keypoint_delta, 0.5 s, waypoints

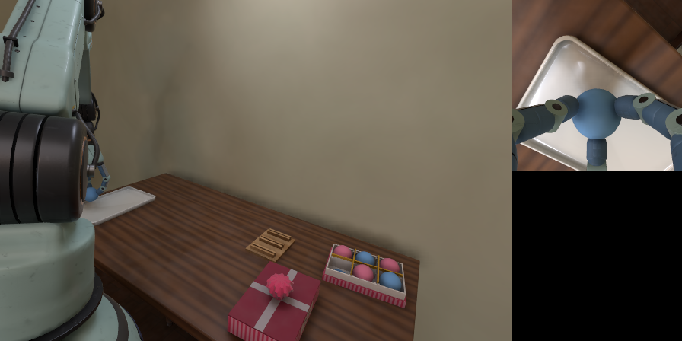R -491 371 782, -1 100 1, 41 0 91, 34, tips 0 -25 147, 22 13 146, -21 12 146. Base. Camera 435, 2 33 94, 100 -7 0

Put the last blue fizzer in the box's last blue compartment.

R579459472507500513493500486t500510496i488493495m511493495 B500500500
